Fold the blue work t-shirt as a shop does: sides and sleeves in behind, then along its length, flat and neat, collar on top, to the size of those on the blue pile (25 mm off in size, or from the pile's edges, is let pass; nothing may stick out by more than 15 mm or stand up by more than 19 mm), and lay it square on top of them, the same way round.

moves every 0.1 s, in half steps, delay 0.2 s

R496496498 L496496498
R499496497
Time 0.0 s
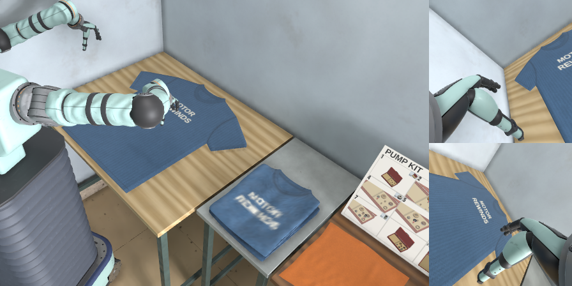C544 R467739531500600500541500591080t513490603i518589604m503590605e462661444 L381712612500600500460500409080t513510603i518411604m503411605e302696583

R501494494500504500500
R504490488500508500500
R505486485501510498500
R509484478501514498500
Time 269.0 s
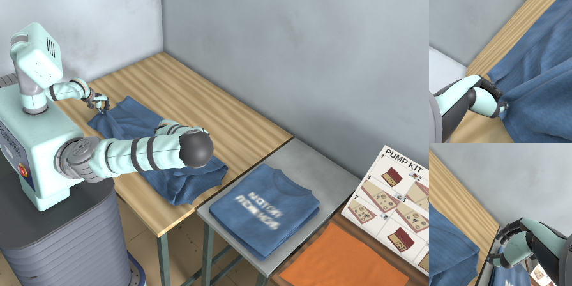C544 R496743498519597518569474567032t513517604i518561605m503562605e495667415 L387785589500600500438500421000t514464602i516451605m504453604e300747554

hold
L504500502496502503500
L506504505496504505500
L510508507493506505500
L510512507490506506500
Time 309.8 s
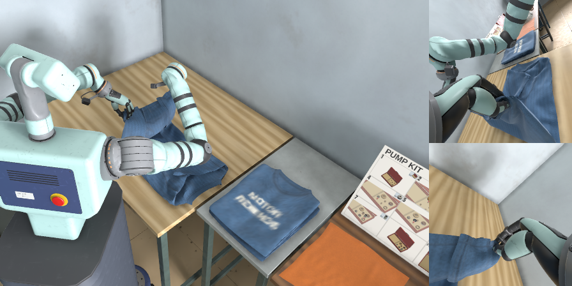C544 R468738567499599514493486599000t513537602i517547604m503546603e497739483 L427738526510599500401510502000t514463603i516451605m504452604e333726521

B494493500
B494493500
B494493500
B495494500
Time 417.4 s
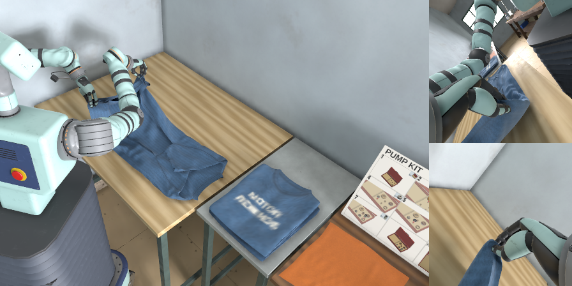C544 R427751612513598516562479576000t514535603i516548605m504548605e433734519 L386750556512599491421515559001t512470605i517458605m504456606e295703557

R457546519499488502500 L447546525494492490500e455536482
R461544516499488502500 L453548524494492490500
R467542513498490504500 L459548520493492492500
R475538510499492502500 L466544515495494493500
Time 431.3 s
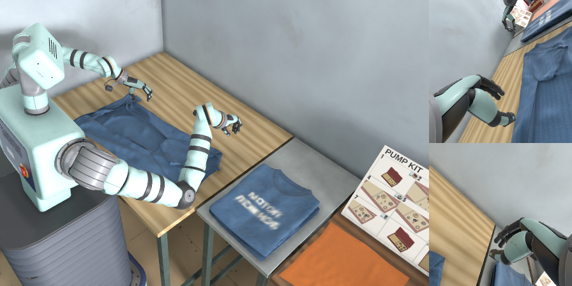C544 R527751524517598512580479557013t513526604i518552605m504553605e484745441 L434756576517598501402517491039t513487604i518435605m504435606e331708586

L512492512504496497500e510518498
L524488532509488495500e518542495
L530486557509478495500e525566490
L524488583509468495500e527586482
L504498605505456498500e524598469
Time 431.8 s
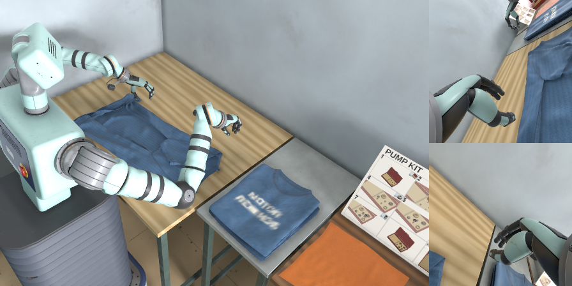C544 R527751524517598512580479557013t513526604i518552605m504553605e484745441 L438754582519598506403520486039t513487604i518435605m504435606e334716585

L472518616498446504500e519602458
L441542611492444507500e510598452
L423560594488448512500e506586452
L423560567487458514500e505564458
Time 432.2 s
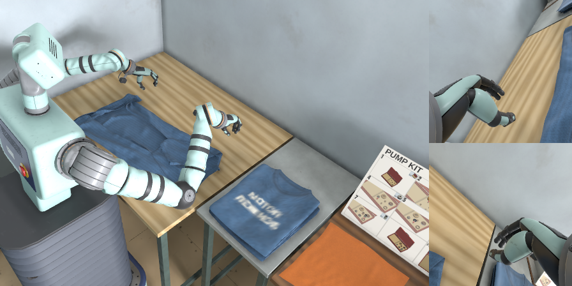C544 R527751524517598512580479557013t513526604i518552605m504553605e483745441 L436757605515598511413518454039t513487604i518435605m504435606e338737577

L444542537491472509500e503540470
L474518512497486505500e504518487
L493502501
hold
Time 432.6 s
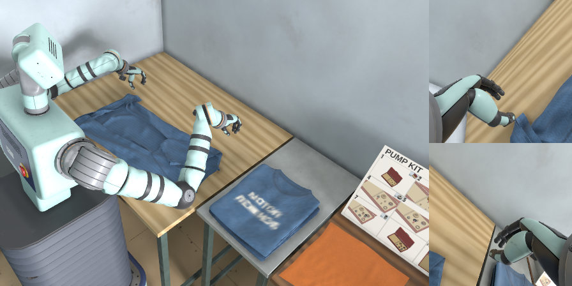C544 R527750524517598512580479557013t513526604i518552605m504553605e484745441 L422767618506600505427508432039t513487604i518435605m504435606e338746571

hold
R495496497500498500500t500497500i500503500m500502500 Lt500502500i500499500m500499500
R488496496500496500500t500492500i500508500m500508500 Li500498500m500498500
R478498496499492502500t500489500i500511500m500511500 L500498500t500502500
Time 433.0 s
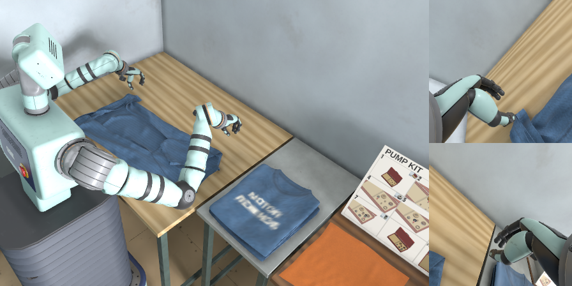C544 R527751524517598512580479557014t513526604i518552605m504553605e484745441 L422768618505600505428507431039t513487604i518435605m504435606e338746570

R467498495499488502500 L500500500
R459500493497486501500 L500502500
R453502492496482503500 L498502499
R444504491496478503500 L498504499
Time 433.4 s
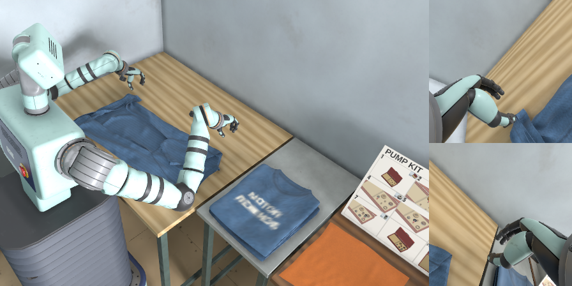C544 R521751523515598512576480563034t513516604i518563605m503563605e482747439 L422769618505600505428507431043t513488604i518433605m504433606e338746570

R440508491496476503500 L499504502499500502500
R436512489496474505500 L501504503
R435516488496470505500 L501506503
R433518487496468505500 L499506502
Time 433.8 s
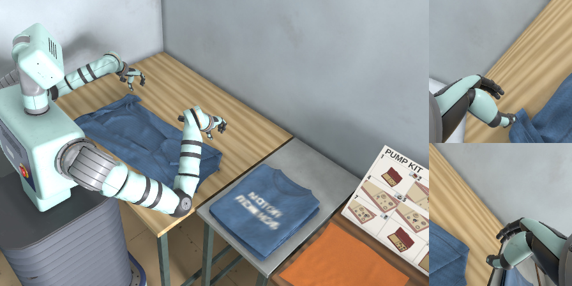C544 R509753522512599512564483575036t513515604i518564605m504564605e480750434 L422770619504600504428506431043t513489604i518433605m504433606e339747570

R435522488496468505500 L499506502498500499500
R437526487496468505500 L499506502
R440526486496470505500 L501506503499500502500
R444528486494470504500 L501506503
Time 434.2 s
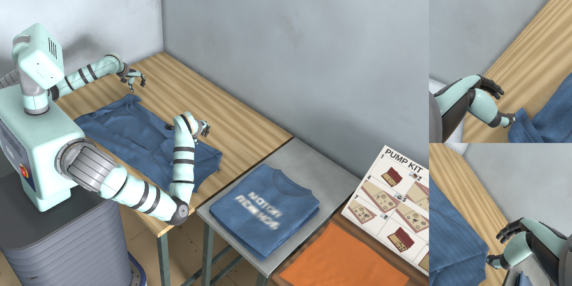C544 R496757520507599511547487587036t513515604i518564605m504564605e479753430 L422772620504600504428505431043t513489604i518433605m504433606e339747570

R450530484494470504500 L501506503
R456534485494472504500 L500506500
R460540487492476503500 L500504500
R466540488492478503500 L499504502
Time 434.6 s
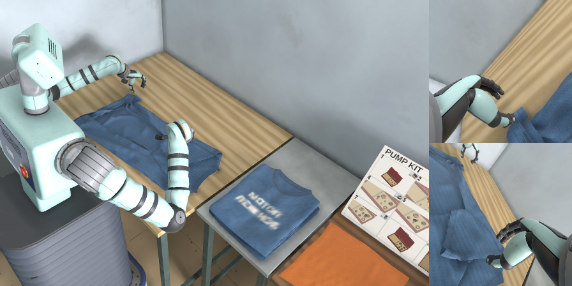C544 R483764517503600508526492596036t513515604i518564605m504564605e477755425 L422774621503600503428504431043t513489604i518433605m504433606e340747570

R471538490494480504500 L499502502
R479532492495484502500 L500502500499500502500
R484524492496488500500
R490516493497492501500 L498498499
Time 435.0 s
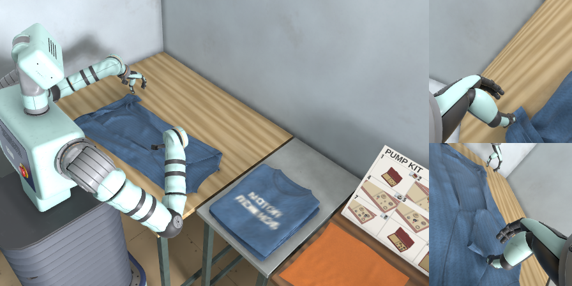C544 R475774514500600502508498600036t513515604i518564605m504564605e474757421 L422776621503600503428504431043t513489604i518433605m504433606e340747570

R493510496 L498498499
R495504497500498500500
hold
hold
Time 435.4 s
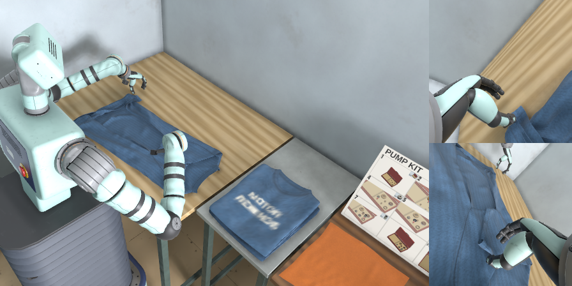C544 R473778513500600500503500600036t513515604i518564605m504564605e473758420 L422777622502600503428504431043t513489604i518433605m504433606e340747570

hold
hold
R501496498
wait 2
R496500500t500502501i500498500m500498500 L499502497t500497500i500503500m500503500
R493504501t500505500i500497500 L499506497t500496500i500502500m500502500
R490510502t500502500i500498500 L500512500499500502500t500490499i500506499m500504499
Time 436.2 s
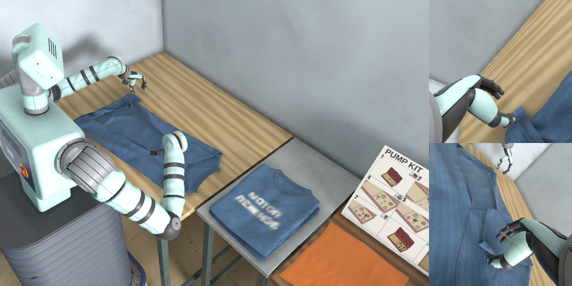C544 R473778513500600500502500600036t513515604i518564605m504564605e473758420 L422777622502600503428504431043t513489604i518433605m504433606e340747570

R488514505t500506499i500496499m500498499 L500518500496500503500t500498500i500501500m500501500
R491518505t500499500i500500501m500499500 L500522500t500492499i500506499m500504499
R493520501i500501500 L499526502499500502500t500503500i500499500m500501500
R496522498m500501500e484512501 L500524500498500504500i500499500
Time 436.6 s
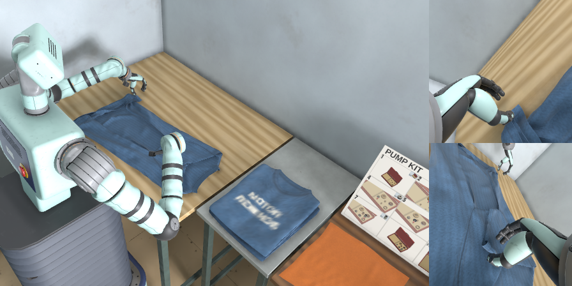C544 R471781514500600500502500600029t513519604i518560605m504561605e471759421 L422781622501600501428502431033t513482604i518437605m504436605e341748569

R499520497 L500520500t500505501
R499514497 L498514499499500502500
R498508499 L499508497m500499500
hold
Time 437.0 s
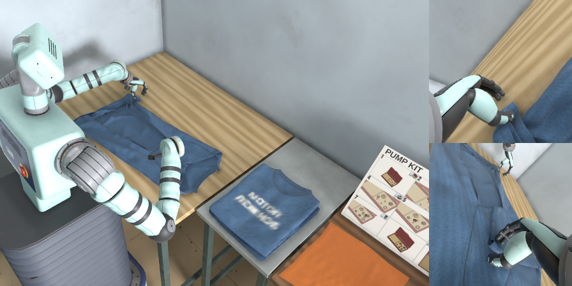C544 R471786514500600500502500600032t513517604i518562605m504562605e468761420 L422787622499600500428499431035t513485604i518436605m504437605e343749569

hold
L498496499
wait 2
L499500497
L499504497
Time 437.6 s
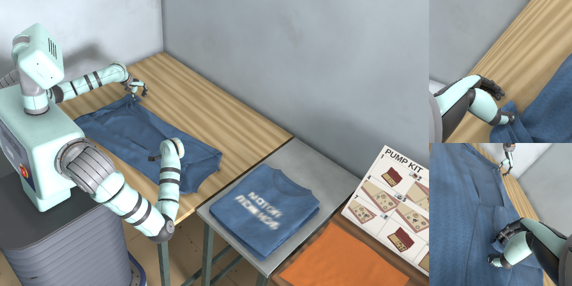C544 R470787514500600500502500600032t513517604i518562605m504562605e468762420 L422788622499600500428499431037t513486605i518436605m504436605e343749568

L498506499
L498506499
L499506497
L499504497
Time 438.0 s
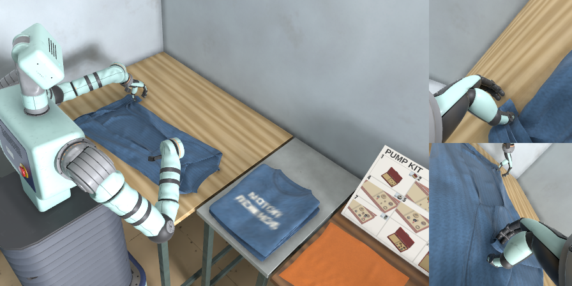C544 R470787514500600500502500600032t513517604i518562605m504562605e468762420 L422789622499600499428499431036t513485605i518436605m504436605e343749568

L499504497
L499506497
L498496499
L500496500t500499500
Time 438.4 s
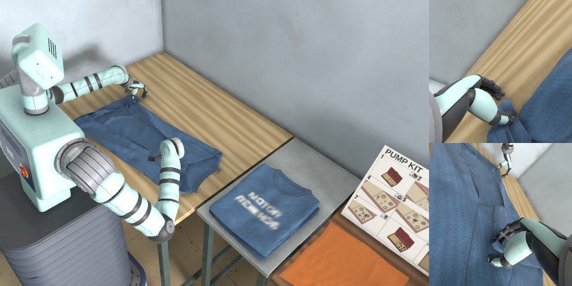C544 R470787514500600500502500600032t513517604i518562605m504562605e468762420 L422790622499600500428499431036t513485605i518436605m504436605e343750568

L500498500
hold
hold
hold
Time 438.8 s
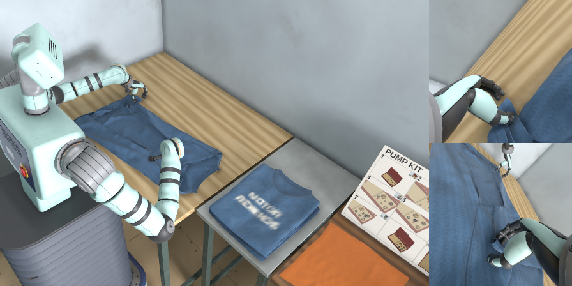C544 R470787515500600500502500600032t513517604i518562605m504562605e468762420 L422790622499600499428499431036t513485605i518436605m504436605e343750568

Rt500501500i500499500m500499500 L497498496t500498500i500501500m500501500
Rt500503500m500499500 Lt500497499
Rt501509499i500495500m500498500 L495498496t501491498i500505499m500503499
Rt500504500i500496500m500496500 L496498494t500496500i500504500m500504500
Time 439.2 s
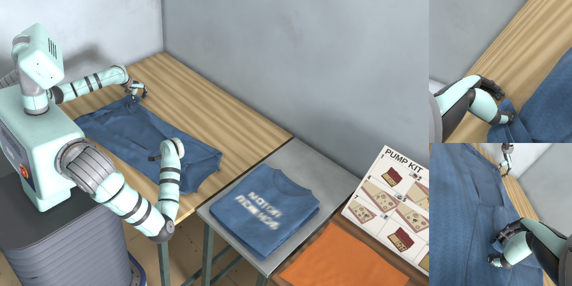C544 R470787514500600500502500600031t513517604i518562605m504562605e468762420 L422790622499600500428499431034t513484605i518437605m504437605e343750568

Ri500496500 L498498495m500504501
Rt500501500i500496500m500496500 L497498496t500499501i500502501m500504501
Rt500499500i500499500m500501500 L495498496t500498500i500503500m500504500
Rt500505499i500497499m500499500 L494498495t500498500i500504500m500505499
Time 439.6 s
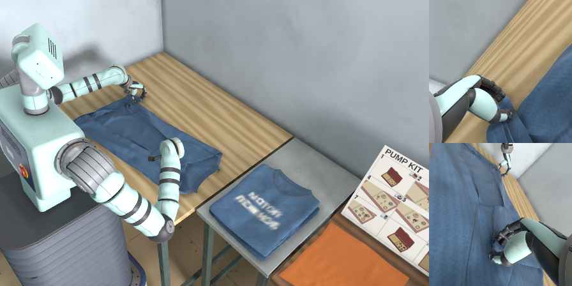C544 R470787514500600500502500600022t513522604i518557605m504558605e468762420 L421790621499600500428499431024t513478604i518441605m504441606e342750567

Rt500500501i500498500m500499500 L495498496t500498500i500505500
Rt500503500i500496500m500496500 L495498496t500497500i500502500m500501500
Rt500502501m500496501 L495498496t501490497i500506498m500503499
Rt500504500i500496500m500496500 L495498496t502483494i499511496m500506498
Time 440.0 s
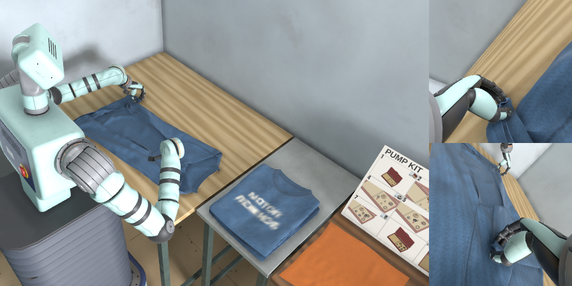C544 R470787514500600500502500600019t513524604i518555605m504556605e468762420 L421790621499600500428499431016t513475604i518445605m504445605e341750567

Rt500504500i500496500m500495500 L495498496t501484494m500507498
Rt500503499i500498499m500498499 L495496496t501489496
Rt501511497i500493498m500496499 L496496494i500506498m500503499
Rt501518494i499489496m500494498 L496496494t501491497i500507498m500503499
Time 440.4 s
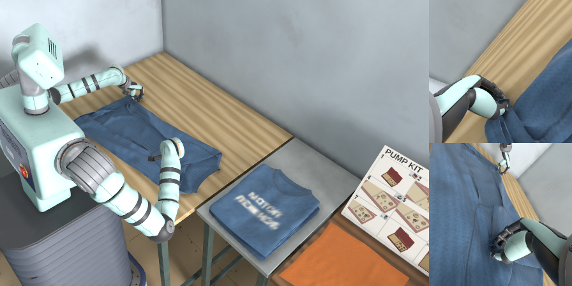C544 R470787514500600500502500600010t513528604i518551605m504551605e468762420 L420791620499600500428499431001t514464601i517451603m504451603e340751567

Rt502518493i499489496m500494498
Ri499491496m500495498 L495496496t501491497i500508498m500504500
Ri500490496 Lt501490496i500509497m500504499
hold
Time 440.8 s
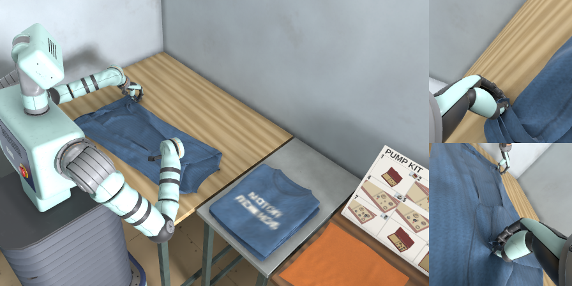C544 R470787514500600500502500600000t513535603i517547604m504548604e468762420 L419791619499600500428499431000t514464601i517451604m504452604e339751566

Rt501513494m500496499 Lt501489496i499510497m500505499
Ri499489496
Rt501513494 Lt501488495m500504498
Rt501514494 Lt501487495i500511496m500505498
Rm500496498
Ri498489496
Lm501505498
Lt501486494i499512495
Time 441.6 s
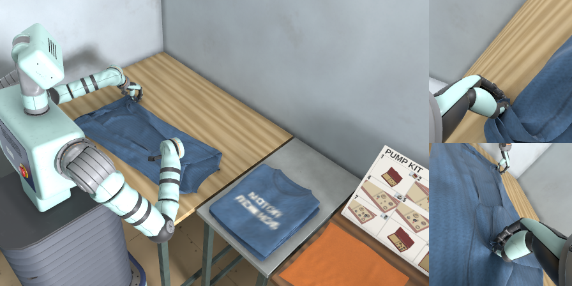C544 R470787514500600500502500600000t513535603i518547604m503546604e468762420 L419791619499600500428499431000t514464602i518451605m503454604e339751566

R499494497i500488495 L498490499
R501490498 L494482499
R500484500 L490474497501500498500
R500480500t502515493 L489466499502500496500
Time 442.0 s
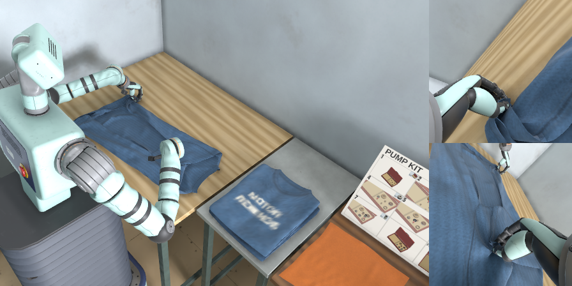C544 R471787514500600500502500600000t513535603i518547605m503546604e468761421 L418789619499600500428499431000t515464602i519452605m504454605e338751567

R501478498 L487460500502500496500
R501478498 L487462500502500496500
R500482500m501496498 L490470497502500496500
R500488500 L494480499
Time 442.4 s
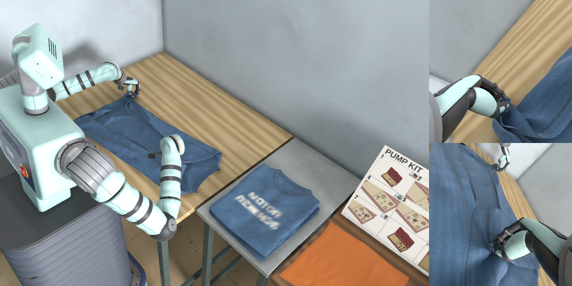C544 R471782515500600500502500600000t512536603i518546605m503546604e470760421 L416782620502600501428502431000t515464602i519452605m504454605e334749568

R499492497 L496488498
Rt502515494 L499494497
hold
hold
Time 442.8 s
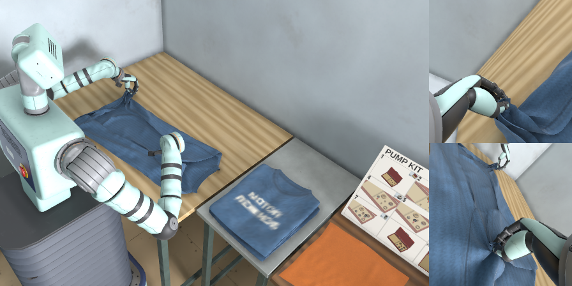C544 R471781515500600500502500600000t512536603i518546605m504546604e471760422 L415779620502600501428503431000t515464602i519452605m504454605e333748568

R499500497 L493492501503500499500
R499504497t502507497i499494498m500500499 L482486505
R499506497t501493501i500505500m500508501 L470480507504498497500
R499508497t500483501i500513500m500514501 L459476511504496495500
R497508496t500481501i500514500m500514501 L447478512507496495500
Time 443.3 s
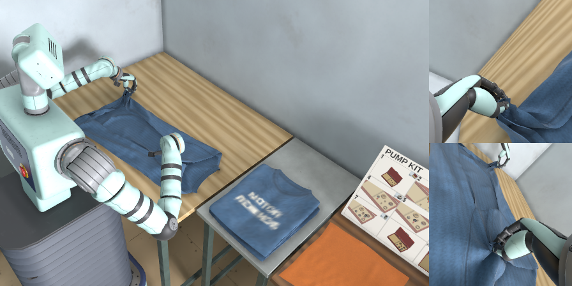C544 R471782515500600500502500600000t512536603i518547605m504547604e471760422 L413778621503600503428504431000t515464602i519452605m504454605e331748568

R497506496t500486501m500508501 L441486511508496493500
R499500497t500494501 L437494505508494493500
R500494500 L436502498510492494500
R500490500 L442508491510492494500
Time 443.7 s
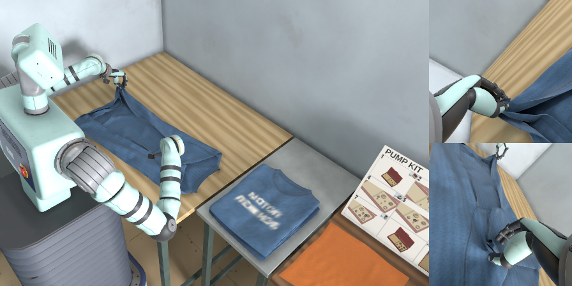C544 R471784514500600500502500600030t513518604i518561605m504561605e470760421 L399774624509599509432513428000t515464602i519451605m504454605e317747565

R499488497 L448512488508494493500
R499490497 L463512489504496495500
R499492497 L478508491504496497500
R501494498 L489502495
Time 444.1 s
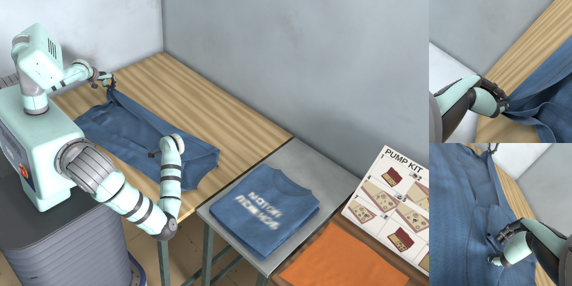C544 R470782515500600500502500600030t513518605i518561605m504561605e470760421 L389777622513598515436520426000t515464602i519451605m504454605e308748558

hold
hold
hold
hold
hold
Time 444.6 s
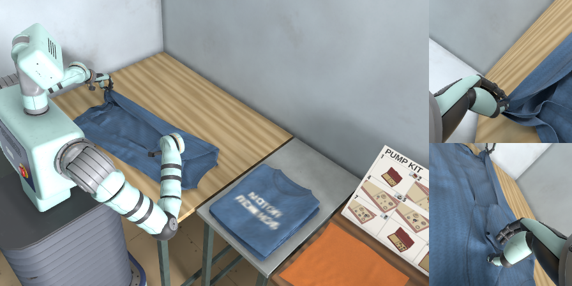C544 R471782515500600500502500600030t513518605i518561605m504561605e471760422 L387778622513598516437521425000t515464602i519451605m504454605e306749555

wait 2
R496498500t500501500i500498501m500499500
R491498505500502500500
R486498511500504500500i500499500
R481498515500504500500
R481498515500504500500
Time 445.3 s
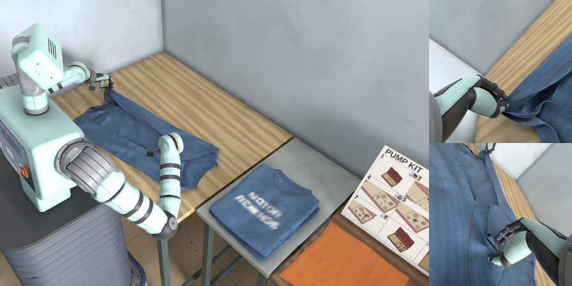C544 R469782516500600500503500600028t513518605i518560606m504560605e470760423 L387778622513598516437521425000t515464602i519451605m504454605e306749555

R487500514500506500500
R490506511
R496508507
R500508504
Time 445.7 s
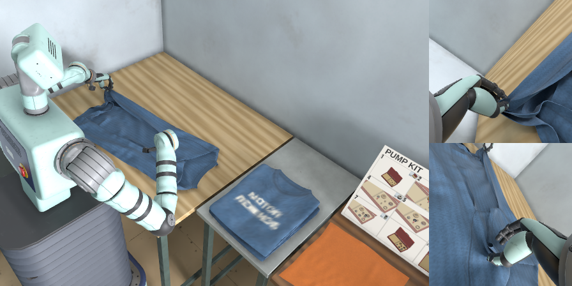C544 R466783519500600500507500600028t513519605i518560605m504560605e468761426 L387778622513598516437521425000t515464602i519451605m504454605e306749555

R500506500
R499502497
hold
hold
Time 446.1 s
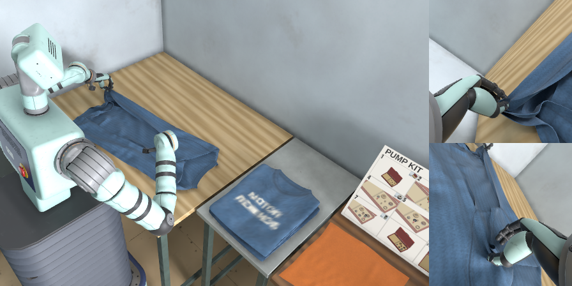C544 R466785520500600500507500600028t513519605i518560605m504560605e467762427 L387778622513598516437521425000t515464602i519451605m504454605e306749555

R499498497500502500500t500503500i500498500m500498500
R500498496t500505499m500499500
R499496493t501511497i500494499m500496499
R499496493t500505500i500496500m500495500
R499498493i500496500m500495500
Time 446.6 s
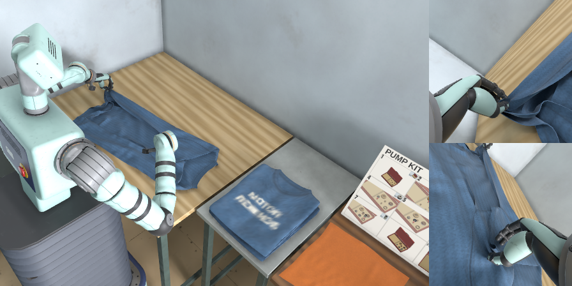C544 R466785520500600500508500600024t513522604i518558605m504559605e467762427 L387778622513598516437521425000t515464602i519451605m504454605e306749555

R501498494t499500501i500497500m500496500
R501498494t499502500i500496500m500496500
R499496493t500504500i500496500m500495500
Rt500504500
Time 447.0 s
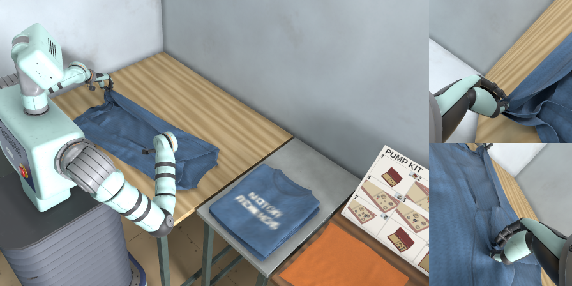C544 R466785519500600500508500600015t513526604i518553605m504553605e467762426 L387778622513598516437521425000t515464602i519451605m504454605e306749555

R498498495t500504500i500496500m500495500
R499498493t500504500i500496500m500495500
R499498493t500504500i500496500m500495500
Rt500504500i500496500m500495500
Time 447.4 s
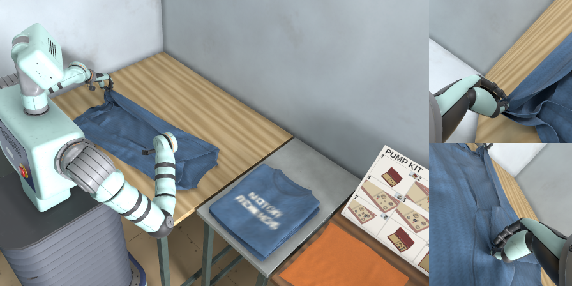C544 R465785518500600500508500600007t513530604i518550605m504549605e467762425 L387778622513598516437521425000t515464602i519451605m504454605e306749555

Rt500505500i500496500m500495500
Rt500505500i500495500m500494500
Rt500506499i500494499m500494499
Rt500506499i500493498
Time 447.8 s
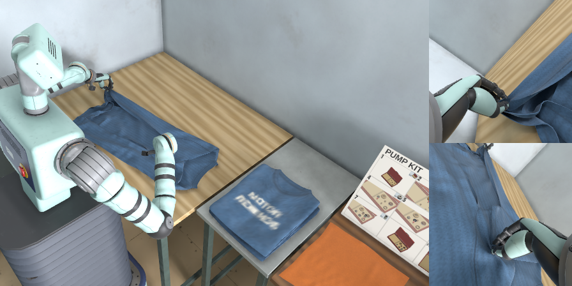C544 R465785518500600500508500600000t513533605i518546606m504543606e467762424 L387778622513598516437521425000t515464602i519451605m504454605e306749555

Rt500507498i499496499m500496498
Rt501515495i498492497m501494497
Rt502523491i498487495m501491495
Rt503526489i498484493m501490494
hold
